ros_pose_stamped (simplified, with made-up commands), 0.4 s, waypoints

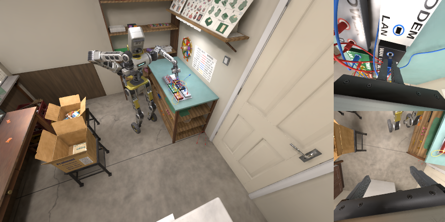R 370 -283 1263, 0 0 -100, 0 100 0, 110. L 222 478 884, 48 -21 -85, 39 92 0, 11. Base. Camera 1193 -726 1882, -47 49 -73, 71 71 2
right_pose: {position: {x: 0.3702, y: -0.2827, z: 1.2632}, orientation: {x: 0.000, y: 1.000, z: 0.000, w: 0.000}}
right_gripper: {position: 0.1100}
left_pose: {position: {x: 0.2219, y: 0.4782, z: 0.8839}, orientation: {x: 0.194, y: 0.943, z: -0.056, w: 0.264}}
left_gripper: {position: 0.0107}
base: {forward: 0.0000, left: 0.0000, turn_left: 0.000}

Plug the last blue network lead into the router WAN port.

right_pose: {position: {x: 0.3702, y: -0.2826, z: 1.2631}, orientation: {x: 0.000, y: 1.000, z: 0.000, w: 0.000}}
left_pose: {position: {x: 0.2212, y: 0.4768, z: 0.8784}, orientation: {x: 0.194, y: 0.942, z: -0.054, w: 0.267}}
left_gripper: {position: 0.0000}
